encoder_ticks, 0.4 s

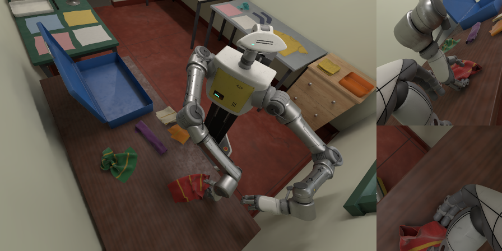R joints 95 -5 -97 64 100 -72 9, 527 193 815, -16 -65 -74, 18 72 -67, 45, tips 14 20 134, 25 81 135, 7 81 135, -11 43 71. L joints 0 72 5 116 112 -61 -45, 502 397 910, 12 -26 -96, -44 85 -29, 44, tips 14 -21 134, 26 -81 136, 7 -81 136, -11 -43 72. Torso joints 679. Base. Camera 847 121 1776, -50 -21 -84, -57 81 14
3134,1990,948,2779,3190,1230,2153,45,14,20,134,25,81,135,7,81,135,-11,43,71,2052,2872,2100,3368,3320,1357,1541,44,14,-21,134,26,-81,136,7,-81,136,-11,-43,72,679,0,0,2048

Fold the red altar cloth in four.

3130,2003,952,2801,3177,1239,2164,42,14,23,134,25,80,135,7,81,136,-11,43,71,2052,2873,2101,3368,3321,1357,1541,44,14,-21,134,25,-80,136,7,-80,136,-11,-44,72,678,0,0,2048
